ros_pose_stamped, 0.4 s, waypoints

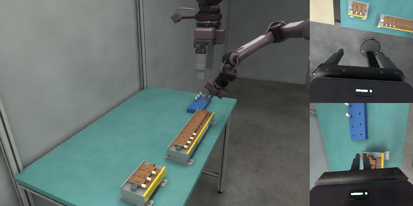R 545 -322 138, 51 -25 -82, -84 3 -54, 10. L 437 265 481, 0 0 -100, 0 -100 0, 110. Base. Camera 293 945 684, 38 -83 -41, -92 -40 -3
right_pose: {position: {x: 0.5451, y: -0.3218, z: 0.1380}, orientation: {x: -0.638, y: 0.709, z: -0.277, w: 0.113}}
right_gripper: {position: 0.0102}
left_pose: {position: {x: 0.4374, y: 0.2650, z: 0.4812}, orientation: {x: 1.000, y: 0.000, z: -0.001, w: 0.000}}
left_gripper: {position: 0.1100}
base: {forward: 0.0000, left: 0.0000, turn_left: 0.000}

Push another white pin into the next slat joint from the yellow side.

right_pose: {position: {x: 0.5145, y: -0.2100, z: 0.1378}, orientation: {x: -0.370, y: 0.878, z: -0.167, w: 0.254}}
right_gripper: {position: 0.0003}
left_pose: {position: {x: 0.4377, y: 0.2649, z: 0.4812}, orientation: {x: 1.000, y: 0.000, z: -0.001, w: 0.000}}
